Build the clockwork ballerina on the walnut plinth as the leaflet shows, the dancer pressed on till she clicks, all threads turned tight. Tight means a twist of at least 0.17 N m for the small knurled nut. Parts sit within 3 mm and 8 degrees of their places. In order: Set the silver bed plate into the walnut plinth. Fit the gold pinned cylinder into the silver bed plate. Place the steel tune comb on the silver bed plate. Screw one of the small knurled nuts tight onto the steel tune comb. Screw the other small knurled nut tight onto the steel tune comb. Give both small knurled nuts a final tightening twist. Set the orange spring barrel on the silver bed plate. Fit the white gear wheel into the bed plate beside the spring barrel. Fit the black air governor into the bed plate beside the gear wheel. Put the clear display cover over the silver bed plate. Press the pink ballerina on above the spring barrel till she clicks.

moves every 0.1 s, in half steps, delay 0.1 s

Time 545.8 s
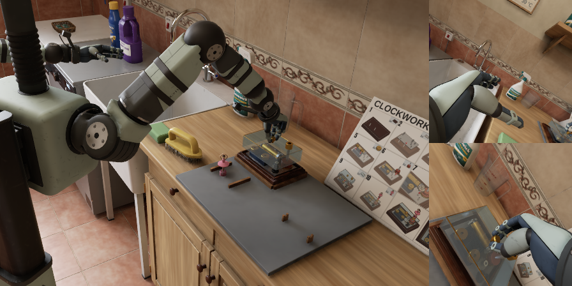C530 R550659531503600504567495575011t512526604i520549606m505551606r491536548e497565471 L416622606593516466466499406081t513510603i518411604m503411605r489410602e304601560

R497506499
hold
R499498498
hold
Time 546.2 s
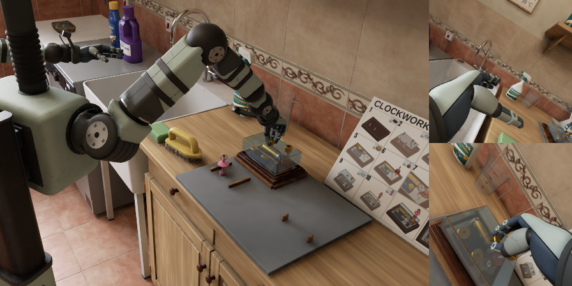C530 R550661532503600505567495574011t512526604i520549606m505551606r491536548e498566471 L416622606593516466466499406081t513510603i518411604m503411605r489410602e304601560

hold
R501504497502504499500
R501512497502506499500
R501512497
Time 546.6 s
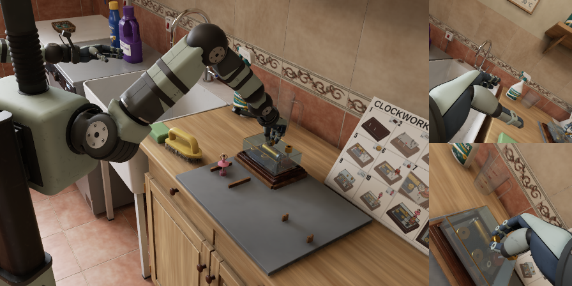C530 R550662532503600505568494573011t512526604i520549606m505551606r491536548e498567471 L415622606593516466466499406081t513510603i518411604m503411605r489410602e304601560

R502506499
R500502500500498500500
R496500500
R495498498500502500500
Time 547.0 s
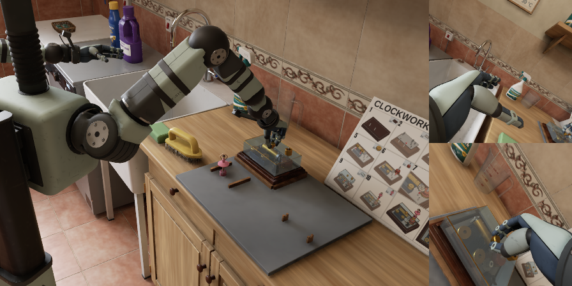C530 R551664532503600505568494573011t512526604i520549606m505551606r491536548e499568472 L416622606593516466466499406081t513510603i518411604m503411605r489410602e304601560

R496498495499506498500
R498498494
R498498494500498500500
R500498496500494500500t502507499i499495498
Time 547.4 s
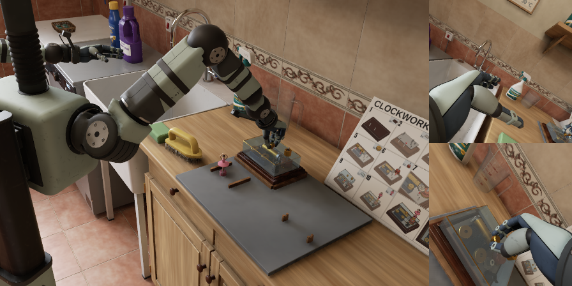C530 R550664531504600505570494572011t512526604i520549606m505551606r491536548e498567473 L415622606593515466466499406081t513510603i518411604m503411605r489410602e304601560

R502500495
R503500497500502500500
R502500499503506501500
R500502500
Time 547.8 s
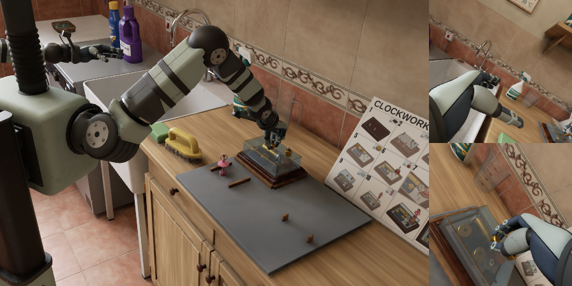C530 R551664531504600505569494572011t513526604i520549606m505551606r491536548e499568472 L416622606593516466466499406081t513510603i518411604m503411605r489410602e304601560

R497504499500498500500
R497504499
R499502498
R499500498
